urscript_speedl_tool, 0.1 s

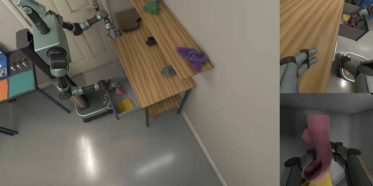R -302 1442 777, 49 82 30, 77 -57 29, 11, tips 0 -20 146, 12 8 146, -12 7 147. L -343 1234 1267, 35 68 -64, -81 -12 -57, 39, tips 0 29 146, 12 -28 146, -12 -28 146. Base. Camera 2148, -6 90 44, 100 6 0

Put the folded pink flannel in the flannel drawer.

speedl(in_tool([-0.001, -0.018, 0.002, 0.09, 0.01, 0.01]), a=5) # right
rq_move(255) # right
set_thumb([0.000, 0.000, 0.000]) # right
set_index([0.000, 0.000, 0.000]) # right
set_middle([0.000, 0.000, 0.000]) # right
speedl(in_tool([0.000, 0.000, 0.000, 0.00, 0.00, 0.00]), a=5) # left
rq_move(174) # left
set_thumb([0.000, 0.000, 0.000]) # left
set_index([0.000, 0.000, 0.000]) # left
set_middle([0.000, 0.000, 0.000]) # left
set_base([0.000, 0.000, 0.00])
